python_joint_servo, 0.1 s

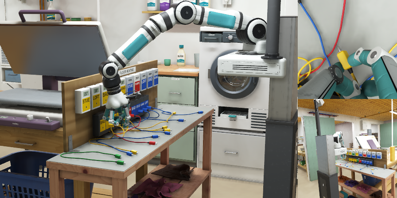R joints -41 70 61 -1 64 -4, 525 403 85, -18 -18 -97, 67 69 -26, 39, tips 0 28 100, 11 -1 142, 16 22 108, -16 22 108, -13 -2 143. Torso joints 831. Base. Camera -346 2206 562, 38 -91 -18, -92 -38 0
arm.servo_j([-0.720, 1.226, 1.057, -0.019, 1.118, -0.072])
arm.gripper.move(0.039)
arm.move_thumb(0.000, 0.028, 0.100)
arm.move_index(0.011, -0.001, 0.142)
arm.move_middle(0.016, 0.022, 0.108)
arm.move_ring(-0.016, 0.022, 0.108)
arm.move_little(-0.013, -0.002, 0.143)
torso.move(0.831)
base.move(0.000, 0.000, 0.000)

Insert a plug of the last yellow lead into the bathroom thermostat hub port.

arm.servo_j([-0.724, 1.203, 1.059, -0.070, 1.119, -0.206])
arm.move_index(-0.004, 0.000, 0.132)
arm.move_little(0.003, -0.001, 0.133)
